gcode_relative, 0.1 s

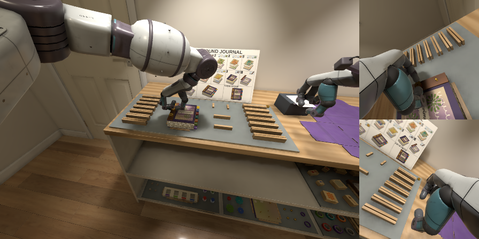R 742 -352 149, 0 0 -100, 100 0 0, 16, tips 24 33 134, 26 84 135, 9 54 93. L 786 145 56, 0 1 -100, 17 -98 -1, 4, tips 24 -39 132, 27 -74 134, 9 -54 91. Base. Camera 266 16 413, 78 15 -61, 18 -98 0

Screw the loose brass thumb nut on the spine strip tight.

T1 G91 G1 X0.0 Y0.0 Z0.0 A0.0 B0.0 C0.0 S15.6
T2 G91 G1 X0.0 Y0.0 Z0.0 A0.0 B0.1 C-0.2 S0.0
T2 M100 (thumb) -0.3 -1.8 -0.7
T2 M100 (index) 0.1 1.7 -0.8
T2 M100 (middle) 0.0 0.1 -1.7
